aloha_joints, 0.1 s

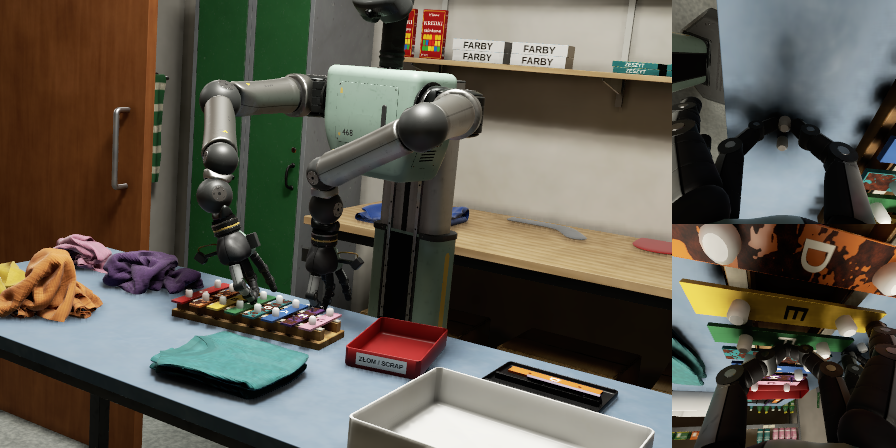R joints 89 2 -117 63 -48 31 -49, 556 84 860, -20 37 -91, -87 -49 -1, 0, tips 0 -5 141, 23 92 137, 0 4 144, -23 78 145. L joints 90 28 -120 119 -63 -11 12, 374 119 818, -4 -1 -100, 97 25 -4, 11, tips 0 16 145, 23 -92 137, 0 -13 147, -23 -93 137. Torso joints 757. Base. Camera 1764 1395 1380, -73 -66 -19, -68 73 8
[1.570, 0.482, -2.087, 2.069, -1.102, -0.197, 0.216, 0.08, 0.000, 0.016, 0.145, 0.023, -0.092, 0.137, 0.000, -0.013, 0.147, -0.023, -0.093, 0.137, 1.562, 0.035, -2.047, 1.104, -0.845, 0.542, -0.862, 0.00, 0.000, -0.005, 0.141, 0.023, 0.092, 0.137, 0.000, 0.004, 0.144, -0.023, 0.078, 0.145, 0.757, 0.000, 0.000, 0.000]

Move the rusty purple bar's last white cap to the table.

[1.569, 0.483, -2.087, 2.063, -1.100, -0.191, 0.210, 0.00, 0.000, 0.014, 0.144, 0.023, -0.093, 0.136, 0.000, -0.011, 0.146, -0.023, -0.093, 0.136, 1.535, 0.029, -2.058, 1.092, -0.833, 0.530, -0.868, 0.00, 0.000, 0.029, 0.116, 0.023, 0.086, 0.140, 0.000, -0.047, 0.094, -0.023, 0.078, 0.145, 0.755, 0.000, 0.000, 0.000]
